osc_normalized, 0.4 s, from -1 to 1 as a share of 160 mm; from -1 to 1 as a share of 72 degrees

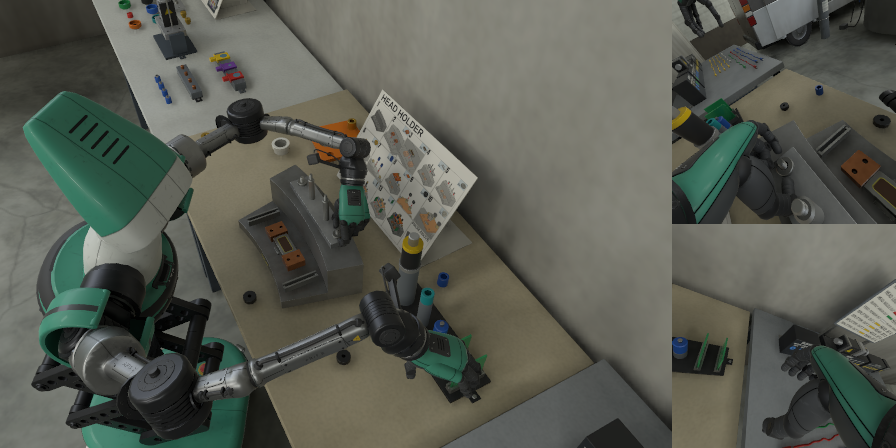R 703 -283 301, 0 1 -100, 100 3 0, 70, tips 15 4 125, 21 89 126, 4 89 125, -13 90 122, -28 92 108. L 521 167 134, -26 -6 -96, -24 97 0, 21, tips 16 -22 106, 17 -73 108, 6 -43 70, -10 -41 60, -21 -39 55. Base. Camera 552 -735 1168, -3 67 -74, 100 3 -1

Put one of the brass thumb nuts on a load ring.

[0.000, 0.000, 0.000, 0.000, 0.000, 0.000, -0.47, 0.000, 0.000, 0.000, 0.000, 0.000, 0.000, 0.000, 0.000, 0.000, 0.000, 0.000, 0.000, 0.000, 0.000, 0.000, -0.002, 0.000, 0.075, 0.000, 0.000, 0.000, 0.56, 0.000, 0.000, 0.000, 0.000, 0.000, 0.000, 0.000, -0.001, 0.012, 0.000, -0.001, 0.012, -0.003, 0.002, 0.008, 0.000, 0.000, 0.000]
